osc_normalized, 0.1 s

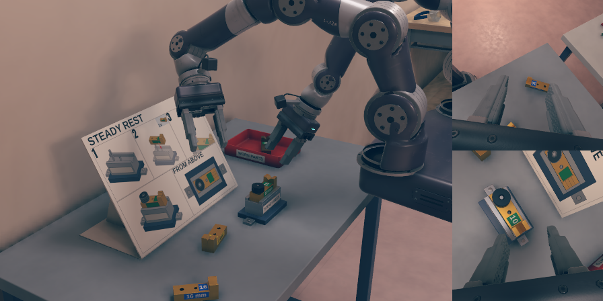R 405 94 152, 37 30 -88, 92 -22 31, 52. L 354 406 294, -61 38 -70, 54 84 -1, 52. Base. Camera -399 1196 756, 61 -68 -40, -75 -66 0

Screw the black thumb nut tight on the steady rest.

[-0.001, -0.088, 0.033, 0.123, -0.072, -0.109, -0.12, 0.000, 0.000, 0.000, 0.000, 0.000, 0.000, -0.10, 0.000, 0.000, 0.000]
